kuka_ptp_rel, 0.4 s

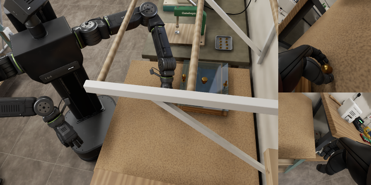R joints 120 29 -121 119 -114 55 -95, 491 -41 148, 0 1 -100, 97 26 0, 20, tips 13 23 105, 20 56 105, 6 55 105, -8 34 55, -18 33 50. L joints 93 92 -115 107 102 -35 -31, 430 404 16, 0 0 -100, -82 57 0, 31, tips 13 -17 104, 20 -60 105, 5 -61 105, -8 -34 56, -18 -33 50. Torso joints 590. Base. Camera 980 108 937, -58 18 -79, 45 89 -12

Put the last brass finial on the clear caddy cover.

R: GRIP(20.4)
L: GRIP(19.4)
L: SET_thumb({thumb_x -0.8, thumb_y -4.0, thumb_z 0.1})
L: SET_index({index_x 0.5, index_y 5.9, index_z 0.6})
L: SET_middle({middle_x 0.0, middle_y 7.0, middle_z 0.0})
